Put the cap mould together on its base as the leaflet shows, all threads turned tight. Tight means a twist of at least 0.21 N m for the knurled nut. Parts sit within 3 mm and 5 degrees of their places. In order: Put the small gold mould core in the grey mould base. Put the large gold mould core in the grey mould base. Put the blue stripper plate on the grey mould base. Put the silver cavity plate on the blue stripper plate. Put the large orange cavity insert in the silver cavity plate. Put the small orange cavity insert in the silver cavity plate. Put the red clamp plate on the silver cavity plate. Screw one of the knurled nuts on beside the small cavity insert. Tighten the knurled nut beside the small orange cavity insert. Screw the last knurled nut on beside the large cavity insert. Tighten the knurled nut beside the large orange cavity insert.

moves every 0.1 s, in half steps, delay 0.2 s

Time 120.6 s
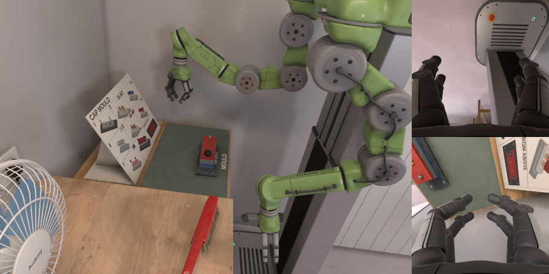C532 R483631537500600499408501539024t518480647i518520647m482520646r482480647e553596519 L575707414517599499505500600126t518574647i518426647m482426647r482574647e629605402

hold
hold
B500499501
B502495510
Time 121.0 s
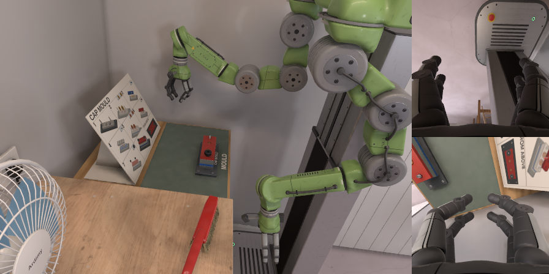C532 R483631537500600500408500539024t518480647i518520647m482520646r482480647e552596519 L575707414517599499505500600126t518574647i518426647m482426647r482574647e629605402

B504487525
B508478543
B510470556
B512466564
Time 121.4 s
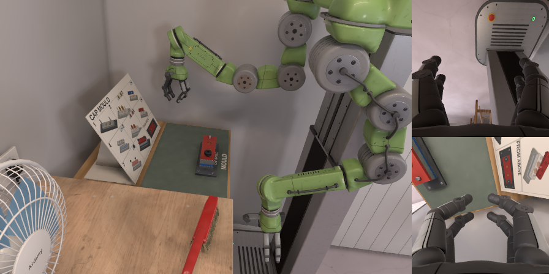C532 R478630534500600500406500534024t518480647i518520647m482520646r482480647e549596519 L577707415517599500500500600126t518574647i518426647m482426647r482574647e630605405

B513465566
B512469561
B509474550
B506482535
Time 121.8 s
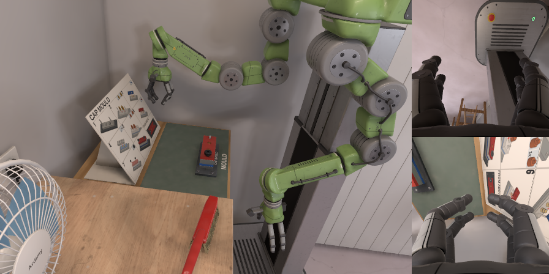C532 R461631525500600500401500516024t518480647i518520647m482520646r482480647e535596523 L580707427517599503482500598126t518574647i518426647m482426647r482574647e635605425

B503492517
hold
hold
hold
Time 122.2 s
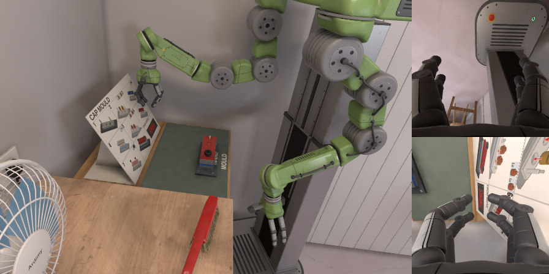C532 R454631519500600500400500508024t518480647i518520647m482520646r482480647e526596523 L581707431517598504473501596126t518574647i518426647m482426647r482574647e636605438

hold
hold
R491494517500498500500
R485482532502496500500
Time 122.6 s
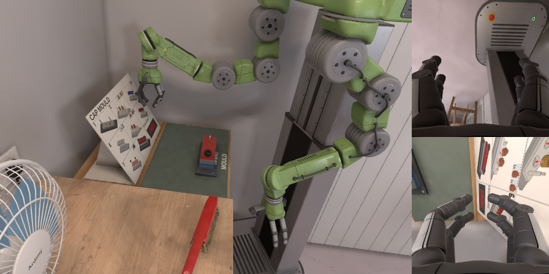C532 R455631518500600500400500508024t518480647i518520647m482520646r482480647e526596523 L581707431516599504473500596126t518574647i518426647m482426647r482574647e636605437

R475464551506494499500e480450513 Le500502500
R467450565508492499500
R463446575508490501500
R462450579508490501500
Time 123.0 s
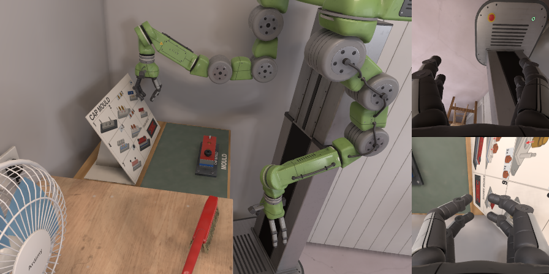C532 R450626527501600503400501504024t518480647i518520647m482520646r482480647e523591525 L581707431517599504473500596126t518574647i518426647m482426647r482574647e636605437

R460452582506490499500
R459456584504490499500
R458458582506492501500
R455456576508492501500
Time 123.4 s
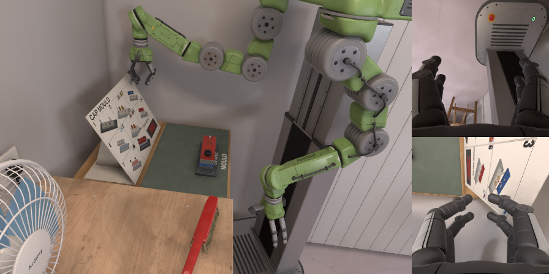C532 R442615544501600507400501497024t518480647i518520647m482520646r482480647e514580530 L581707431517599504473500596126t518574647i518426647m482426647r482574647e636605437

R449458564512488500500
R443468551514488498500
R441504535510490500500e454468510 Le500502500
R446540519504492501500
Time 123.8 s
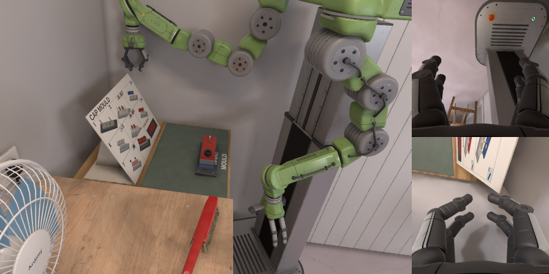C532 R431607560502599513401503490024t518480647i518520647m482520646r482480647e503571536 L581707431517599504473500596126t518574647i518426647m482426647r482574647e636605437

R458566509498496502500
R467572505495498503500
R475576502493500503500
R480572501491500503500
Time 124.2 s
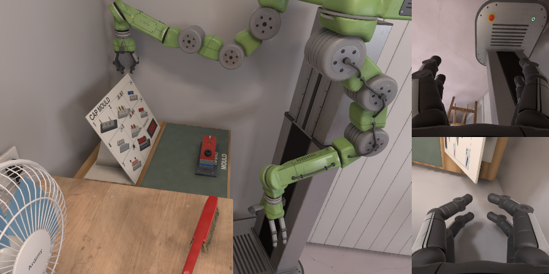C532 R421616564503599514401505485024t518480647i518520647m482520646r482480647e494568539 L581707431517599504473500596126t518574647i518426647m482426647r482574647e636606437

R486554498491500503500
R492532497
R499514496
hold
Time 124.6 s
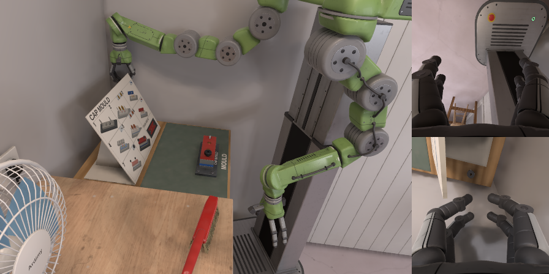C532 R416629565502600509401503485024t518480647i518520647m482520646r482480647e490573542 L581707431517599504473500596126t518574647i518426647m482426647r482574647e636605437

hold
hold
hold
hold
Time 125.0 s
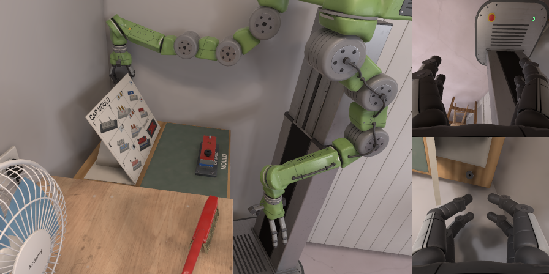C532 R416630565501600509401503485024t518480647i518520647m482520646r482480647e490575542 L581707431517599504473500596126t518574647i518426647m482426647r482574647e636605437

R503498496
R505496497
hold
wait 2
R498506500498502502500
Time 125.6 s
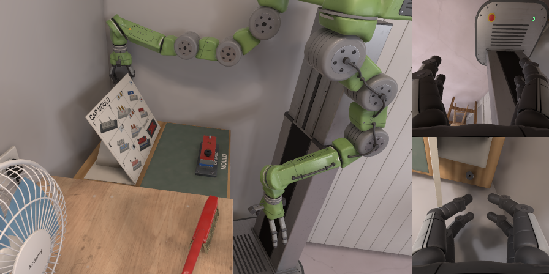C532 R416630564501600509401503485024t518480647i518520647m482520646r482480647e490575541 L581707431517599504473500596126t518574647i518426647m482426647r482574647e636606437

R494516499
R490526500496504501500
R490534500495506503500
R492540501495506505500
